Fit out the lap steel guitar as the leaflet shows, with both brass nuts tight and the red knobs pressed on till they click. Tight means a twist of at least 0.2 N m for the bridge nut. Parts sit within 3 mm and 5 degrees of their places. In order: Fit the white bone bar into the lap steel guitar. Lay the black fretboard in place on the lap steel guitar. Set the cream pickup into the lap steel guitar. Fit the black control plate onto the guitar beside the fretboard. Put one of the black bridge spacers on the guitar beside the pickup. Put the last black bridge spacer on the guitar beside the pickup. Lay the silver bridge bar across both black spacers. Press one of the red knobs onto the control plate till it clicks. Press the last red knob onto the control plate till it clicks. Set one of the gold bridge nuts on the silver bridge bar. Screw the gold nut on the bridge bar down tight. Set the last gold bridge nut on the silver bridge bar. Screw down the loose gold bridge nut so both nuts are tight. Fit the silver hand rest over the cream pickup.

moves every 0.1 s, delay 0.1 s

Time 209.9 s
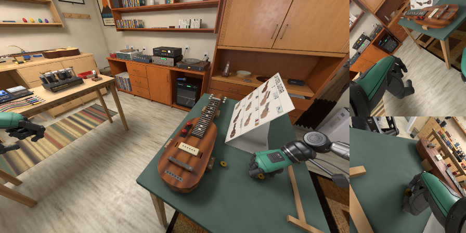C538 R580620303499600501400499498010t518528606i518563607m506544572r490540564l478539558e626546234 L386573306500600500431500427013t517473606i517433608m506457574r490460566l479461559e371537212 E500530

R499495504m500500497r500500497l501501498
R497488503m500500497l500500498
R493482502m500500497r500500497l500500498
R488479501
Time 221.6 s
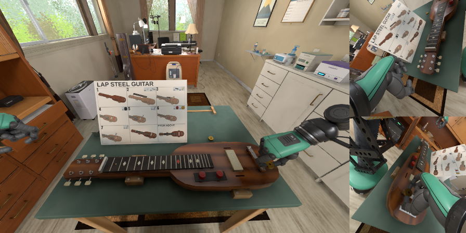C539 R577597299500600499400500496010t517529607i518563608m506545563r490543556l478542551e626531227 L386572301500600500431500427013t517473606i517433608m506457574r490460566l479461559e372536204 E500530

hold
hold
hold
R500500501
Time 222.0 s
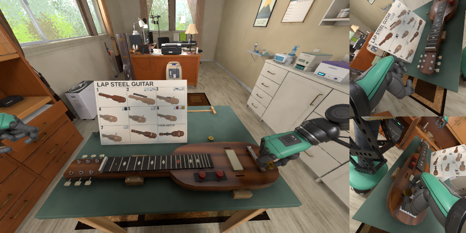C539 R577596299500600499400500496010t517529607i518563608m506545563r490543556l478542551e626530227 L386572301500600500431500427013t517473606i517433608m506457574r490460566l479461559e372536204 E500530

R498500501501500501500
R497500501
R497500501501500501500
R497501501501500502500
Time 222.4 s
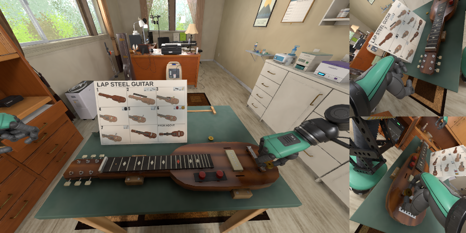C539 R576596300499600500400499496010t517529607i518563608m506545563r490543556l478542551e626531227 L386572301500600500431500427013t517473606i517433608m506457574r490460566l479461559e372536204 E500530

R497502501502500502500
R497503501
R498504501
R499504500
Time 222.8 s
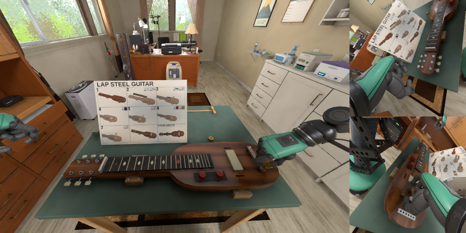C539 R574598300497600502400497496010t517529607i518563608m506545563r490543556l478542551e626531227 L386572301500600500431500427013t517473606i517433608m506457574r490460566l479461559e372536204 E500530

R500503500
R500503500
R500502500
R500502500
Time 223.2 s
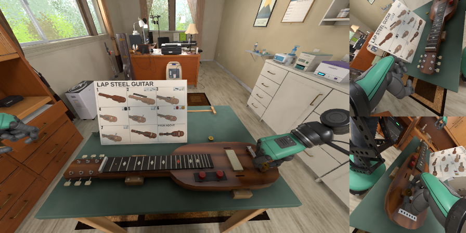C539 R574599300497600502400497496010t517529607i518563608m506545563r490543556l478542551e626532227 L386572301500600500431500427013t517473606i517433608m506457574r490460566l479461559e372536204 E500530

R500502500
R500502500
R500502500
hold
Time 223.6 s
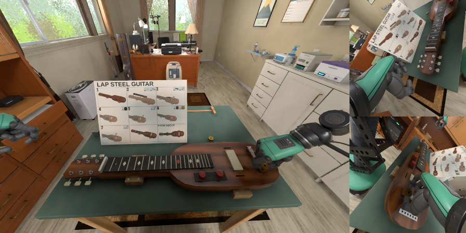C539 R574600300497600502400497496010t517529607i518563608m506545563r490543556l478542551e626533228 L386572301500600500431500427013t517473606i517433608m506457574r490460566l479461559e372536204 E500530

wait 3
Rt500502499i501495498
Rt500501500i500499500
Rt500499500i500501500
Rt500498500i500501500
Rt500497500i500502500
Rt500497500i500502500
R500499500t499495499i499505499m500499503r500499502l500499502
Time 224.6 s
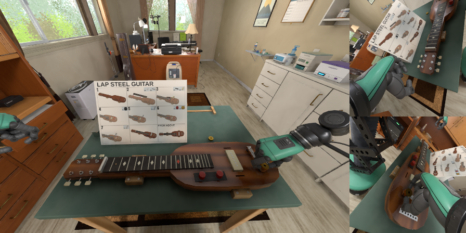C539 R574600300497600502400497496015t517526607i518566608m506545563r490543556l478542551e626533228 L386572301500600500431500427013t517473606i517433608m506457574r490460566l479461559e372536204 E500530

Rt500497499m500499506r500499503l500499503
Rt500499500r500498507l501498506
Ri500501500m500500506l501499503
R500500499t500501500m500500506r500500503
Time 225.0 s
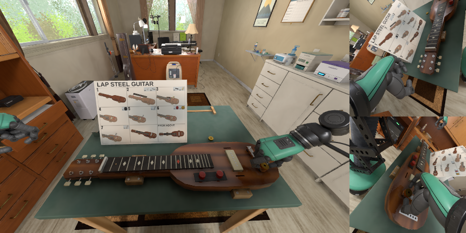C539 R574600300497600502400497496019t517523607i517570607m506544569r490540562l478540556e626533228 L386572301500600500431500427013t517473606i517433608m506457574r490460566l479461559e372536204 E500530

R500500498r500500502l500500502
R500501495r500500502
R500501489499500499500
R500500485r500500502l501500501
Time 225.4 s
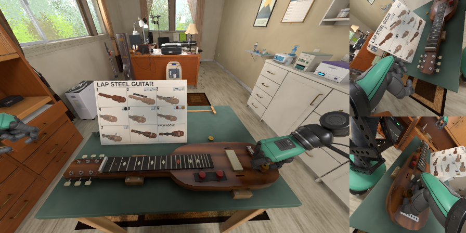C539 R574601298498600501400498495018t517523606i517570607m506544574r490540564l478540558e626529226 L386572301500600500431499427013t517473606i517433608m506457574r490460566l479461559e372536204 E500530

R499500485499500499500l501500501
R499501488
R500501494l500499501
hold
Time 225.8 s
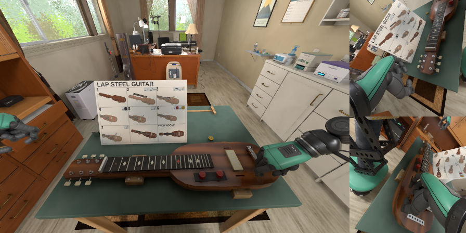C539 R574601293499600501400499495018t517523606i517570607m506544574r490540566l479540559e625522224 L386572301500600500431500427013t517473606i517433608m506457574r490460566l479461559e372536204 E500530

hold
R504500501t501504500i501496500
R508499502t501505500
R510499503i501495500
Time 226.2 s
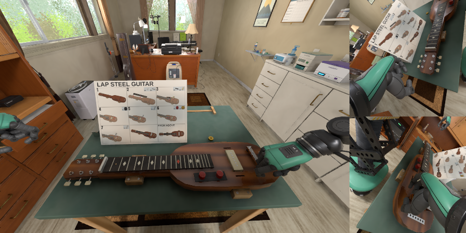C539 R576601293499600501400499496014t517526606i518567607m506544574r490540566l478539559e625522224 L386572301500600500431500427013t517473606i517433608m506457574r490460566l479461559e372536204 E500530

R510500503i500495500
R510500503t500502500i500495500
R511499503t500502500i500495500
R516499505t500503500i500495500
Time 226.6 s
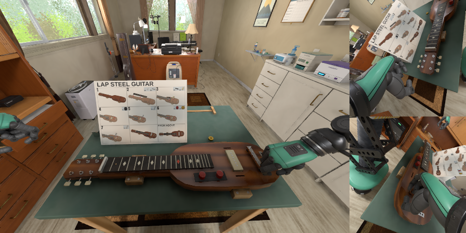C539 R580601295498600500400499495008t517530606i518561608m506544574r490540566l478539559e625523224 L386572301500600500431500427013t517473606i517433608m506457574r490460566l479461559e372536204 E500530

R516500507t500503500i500495500
R491500509t500503500i500495500
R462500510500500499500t500504500i500495500
R445501504i500499502
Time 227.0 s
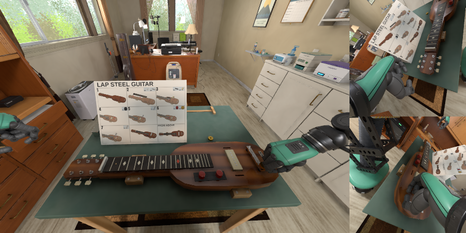C539 R576601298499600500400499494000t517534607i519551606m507544574r490540566l478539559e626529227 L386572301499600500431500427013t517473606i517433608m506457574r490460566l479461559e371536205 E500530

R450501496t500504500
R487500491t498502498
R529498491t497506496i501497498m500500499r500500499l501500499
R552499500t499505497i501494497m500500497r500500497l501501497e496467490
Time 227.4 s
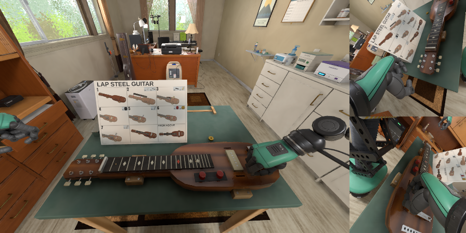C539 R575601294500600501400500495000t518537605i520550607m507544573r490540565l479539559e626525225 L386572301500600500431500427013t517473606i517433608m506457574r490460566l479461559e372536204 E500530

R548499509t500506498
R510501513i500496498m500500497r500500497l501500497
R468501511t500501500i500499500m500500497r500500497l501500498
R445501503t500503500i500502501m500500497l500500498
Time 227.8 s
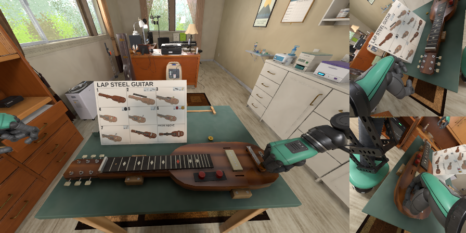C538 R574601298498600500400498494000t518536606i520547606m507544569r490540561l479540555e625528228 L385572301499600500431500427013t517473606i517433608m506457574r490460566l479461559e371536205 E500530

R448500497t500503500m500500497r500501498
R486500491500500500500t498505498i500500499m500500499
R528499491500500500500t497508497i500497498m500500499r500501499l500501499
R552499500t499506497i501495497m500501498r500501498l500501498
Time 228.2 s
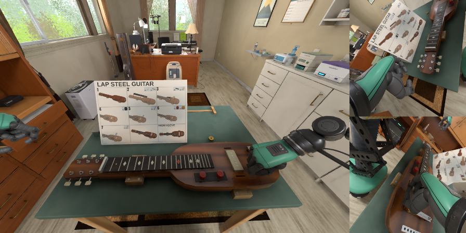C539 R575601294499600500400499495000t518539606i519550607m507544567r490541560l478540554e626524226 L386573301500600500431500427013t517473606i517433608m506457574r490460566l479461559e372536204 E500530

R548499509m500500497r500501498
R510501513m500500497r500501498l500501498
R467501511m500500498r500501498
R446500500t500503498i499497498m500501498r500501498l500501498
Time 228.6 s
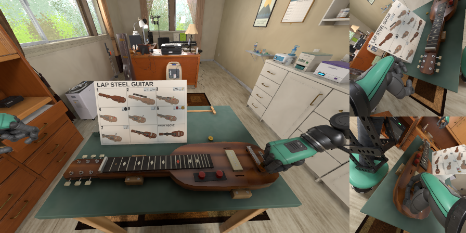C539 R576602298499600500400498494000t518539606i521548607m507544564r490542557l478541552e626530227 L386572301499600500431499427013t517473606i517433608m506457574r490460566l479461559e371536204 E500530

R450499493t499501499i498501500m500501500r500501499l501500500
R487499490t497504498i500499499m500500502r500500501l501499502
R528499492t497507497i500497498m500500502l501499501
R551499500m499500500r499500500l500501500
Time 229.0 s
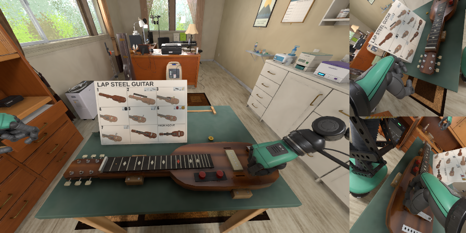C539 R575601294499600500400499495000t518539605i520549607m507545565r490543558l479541552e626524225 L386573301500600500431500427013t517473606i517433608m506457574r490460566l479461559e372536203 E500530

R548499509m500500499l500501499
R510500513m500500498r500501499
R468501511r500500499
R444501503t500505498i501500499m500501498r500501498l500500499
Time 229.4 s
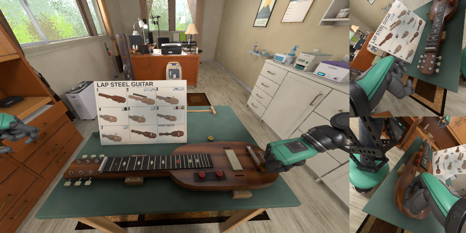C538 R574601298498600501400498494000t518538606i520548607m507545563r490543556l478542551e625528228 L385572301499600500431500427013t517473606i517433608m506457574r490460566l479461559e371536205 E500530

R447501497t499503499i500502500m500500501r500499500l500499500
R485500491t498504499m500499503r500499502l501499502
R528499491t497506497i500497498e495456490
R552499500t500506498i501494497m500500501r500500501l501500500e495467493
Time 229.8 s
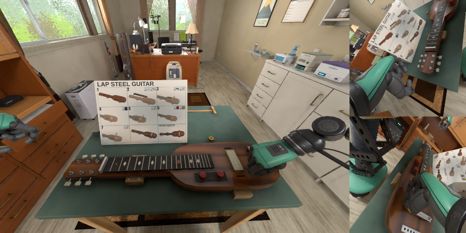C539 R572601294499600500400499495000t518539606i520551607m507544565r490542558l479541553e626524225 L386573301500600500432500427013t517473606i517433608m506457574r490460566l479461559e372536203 E500530

R548500509m500501499r500501499l500501499
R509501513t500506497m500501498r500501498
R467501511l500501499
R446500500t500503498i499497498m500500498r500501498l500501499
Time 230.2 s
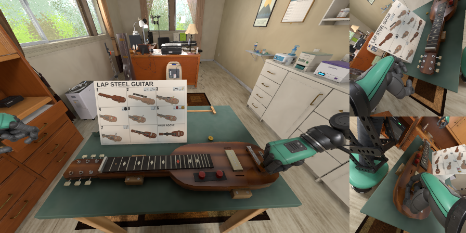C539 R574602297499600499400499494000t520538606i521548607m507545563r490543556l478542551e625529228 L386572301499600500431499427013t517473606i517433608m506457574r490460566l479461559e371536204 E500530

R450498492t499501499i498500499m500499500r499500500l500499500
R487498490t497504498i499499499m500499502r500499502l501499502
R529499492t498507497i500497498r500499501l501499501
R552499501m500501500
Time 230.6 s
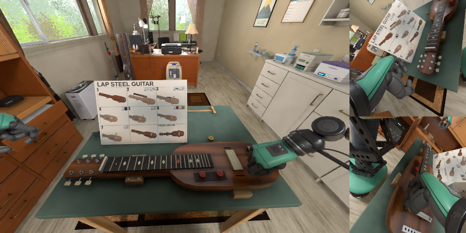C539 R575601294499600500400499495000t519539606i520550607m507544565r490542557l479541552e626523226 L386572301500600500431500427013t517473606i517433608m506457574r490460566l479461559e372536203 E500530

R548499509t500506497m500501499r500501499l500501499
R510501512i501495497r500501499
R467501511m500500499
R445501502t500504498i500499499m500500498r500501498l500500499
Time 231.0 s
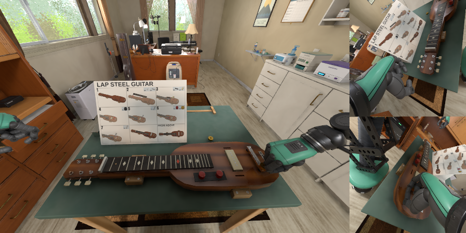C539 R574602297499600499400499494000t520538606i521548607m507545563r490543557l478542551e625529228 L386572301499600500431499427013t517473606i517433608m506457574r490460566l479461559e371536204 E500530

R449500493t500501499i499501500m500499500r500499500l500499500
R486499490t496504498i499499499m500499503r500499502l501499502
R529499491t498506497i500497498m500500502r500499502l501499501
R553499500t499506497i500495497r499500500l501500500
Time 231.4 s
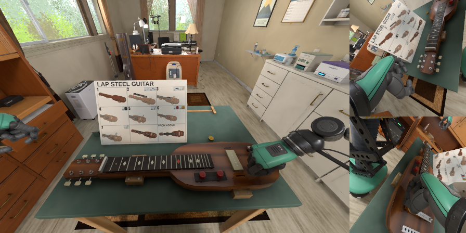C539 R575601294499600500400499495000t518539606i520550607m507544565r490542558l479541552e626524226 L386572301500600500431500427013t517473606i517433608m506457574r490460566l479461559e372536203 E500530

R549499509m500501499l500501499e499493498
R509500513m500500499r500501498
R467501511m500500499
R445501503t500504498i501500499m500500498r500501498l500501499
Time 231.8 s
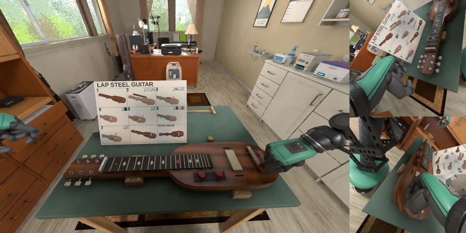C538 R577602298498600500400498494000t518538606i520548607m507545563r490543556l478542551e625528228 L385572302499600500431500427013t517473606i517433608m506457574r490460566l479461559e371536205 E500530

R448501496t499502499i500502500m499500500r500500501l501500500
R486499491t498504498i500500499m500499503r500499502l501499502
R529499492t497507497i500497498
R553499500i501495497m500500501l500500501
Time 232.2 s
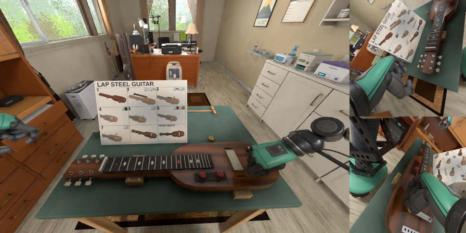C539 R572602294499600500400499495000t518539605i519551607m507544565r490542558l479541552e626523226 L386573301500600500431500427013t517473606i517433608m506457574r490460566l479461559e372536203 E500530

R548499508t500506497i501494497m500501498r500500499l500500499
R509500513t500506498r500501498
R467501511l500500499
R445501503t500504498i500499499m500501498r500501498l500501499
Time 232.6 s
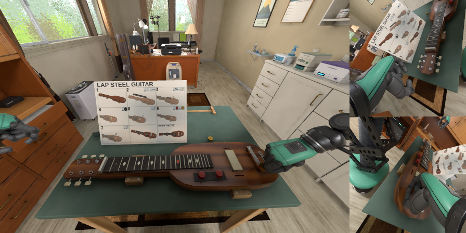C538 R574602298498600500400498494000t518538606i520548607m507545563r490543556l478541551e625528228 L385572302499600500431500427013t517473606i517433608m506457574r490460566l479461559e371536205 E500530

R447501497t500502499i500502500m500500501r499500500l501500500
R485499491t498503498i500501499m500499503r500499502l501499502
R528499491t498506497i501498498
R553499500t499505497i501496497m500500501r500500501l500500501
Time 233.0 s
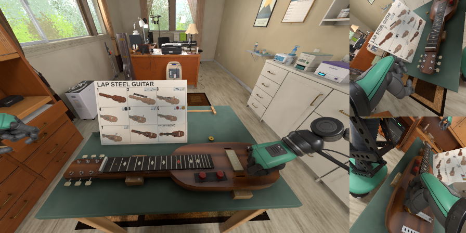C539 R575602294499600500400499495000t519539605i520550607m507544566r490542558l479541553e626523226 L386573301500600500432500427013t517473606i517433608m506457574r490460566l479461559e372536204 E500530

R549499508t500506498i501495498m500501498r500501499l500501499
R510500513r500501498
R467501511
R446501500t500503498i499497498m500500498r500501498l500501498
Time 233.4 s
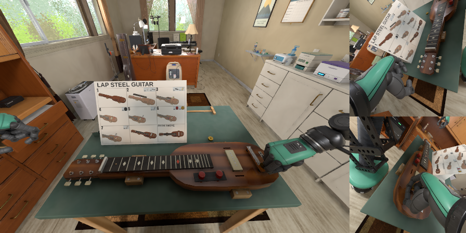C539 R577602298498600500400498494000t518539606i521549607m507545563r490543556l478542552e625529228 L386572301499600500431499427013t517473606i517433608m506457574r490460566l479461559e371536204 E500530

R449499493t500501499i499501500m500499500r499500500l501500500
R485498490t497505497i499499498m500499502r500499502l501499502
R524499491t497507497i500497498r500499502l501499502
R530499494t499506497m500501500r500499500l499500500
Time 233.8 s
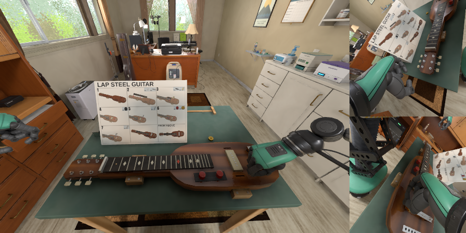C539 R571602294499600500400499495000t518539606i520550607m507544564r490542558l479541552e626524226 L386573301500600500431500427013t517473606i517433608m506457574r490460566l479461559e372536204 E500530

Rm500501499r500500499l500501499
R502500498r500501498
Ri501495497m500500499
R503500501t500503498i501497498m500500498r500501498l500500499
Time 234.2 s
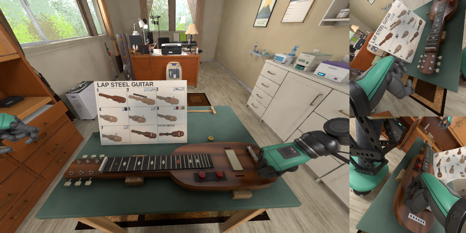C539 R574602293499600500400499495000t518539606i519550607m507545563r490543556l478542551e625521225 L386572301500600500431500427013t517473606i517433608m506457574r490460566l479461559e372536204 E500530

R522499507t499501499i500500499m500499500r500499500l500499500
R535499512m500499503r500499502l501499502
R508500514t500501499m500499504r500499503l501499503
R468501511i500499500m500500504r500499503
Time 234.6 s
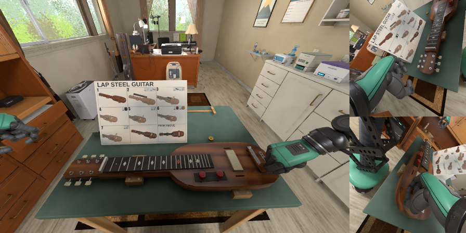C539 R582602297499600500400499495000t518537606i520548606m507544565r490542558l479541553e625525226 L386572301500600500431500427013t517473606i517433608m506457574r490460566l479461559e371536204 E500530

R444500502i500502501
R443501497r500499501l500500501
R483500491t498505498m500500501r500500501
R528499491t497508497i501497498m500500499
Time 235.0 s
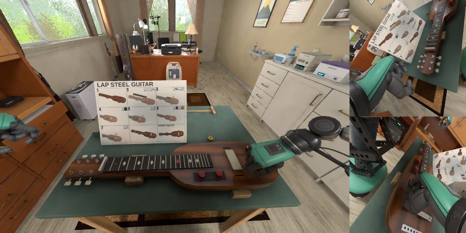C539 R567602294499600500400499495000t519539605i520550607m507544568r490541560l478541554e626529227 L386573301500600500431499427013t517473606i517433608m506457574r490460566l479461559e372536203 E500530

R554499499t499506497i501495497m500500498r500501498l500500499
R550499509t500505498m500500497l500501498e499494498
R510500513m500500497r500501497
R467501511t500506498m500501498l500501498
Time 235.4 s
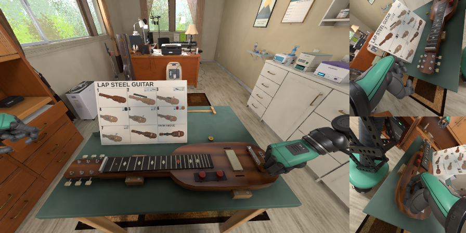C539 R579602297498600500400498495000t518539606i521549607m507544564r490542557l478542552e625524227 L386572301499600500431499427013t517473606i517433608m506457574r490460566l479461559e371536204 E500530

R446500501t499503499i499497499m500501498r499501498l500501498
R450498493t500501499i499501500m500501500r499500499l501500499
R486499490t497505497i500499499m500499502r500499501l501499501
R528500492t497508496i500497498m500499501r500500501
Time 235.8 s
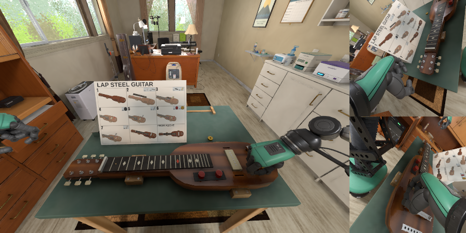C539 R569602294499600500400499495000t519539606i520550607m507545565r490542557l478541552e626528228 L386572301500600500431500427013t517473606i517433608m506457574r490460566l479461559e372536204 E500530

R552499501
R548498509m500501499r500501499l500500499
R510500512m500501499l500501499
R467501511m500501499
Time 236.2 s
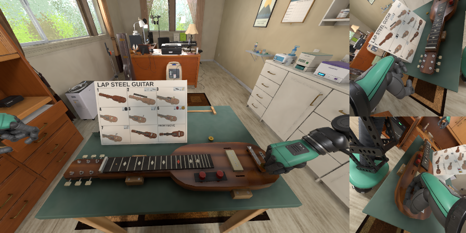C539 R580602297499600500400499494000t518536606i520545607m507545564r490543556l478542551e624524227 L385572301499600500432500427013t517473606i517433608m506457574r490460566l479461559e371536204 E500530

R444500503t500507497m500500499
R441501497t499505499i499506500m500500499r500500499l500500499
R483501491t499504498i500501499m500499502r500499501l501499501
R528499491t498506497i501498498
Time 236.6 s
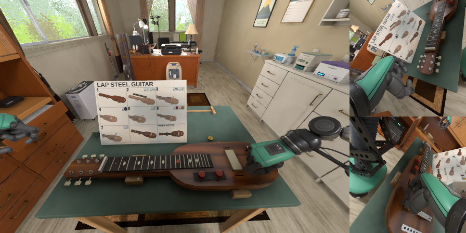C539 R567602294499600500400499495000t519539606i520550607m507545563r490543556l478542551e626529227 L386573301500600499431499427013t517473606i517433608m506457574r490460566l479461559e372536203 E500530

R554498499m500500501r500500501
R550499508t500506498i501495498m500500499r500501499l500501500
R510501513m500501498l500501499
R467501512
